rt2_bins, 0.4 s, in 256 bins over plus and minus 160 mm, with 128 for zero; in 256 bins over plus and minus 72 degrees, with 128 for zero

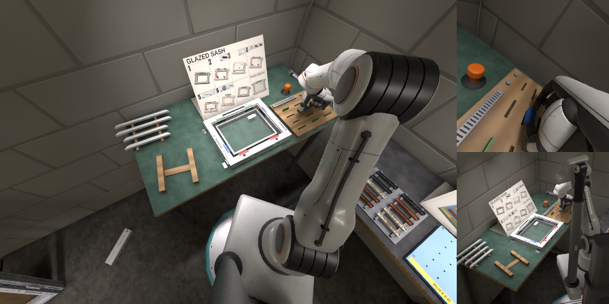R 742 -21 29, 1 1 -100, 75 -66 0, 19, tips 24 37 155, 24 92 157, 9 64 89, -14 61 80, -31 59 72. Base. Camera 4 177 698, 46 15 -87, 32 -95 0

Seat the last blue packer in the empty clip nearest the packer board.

0 106 151 171 128 128 117 247 128 128 128 128 128 128 128 128 128 128 128 128 128 128 128 128 128 128
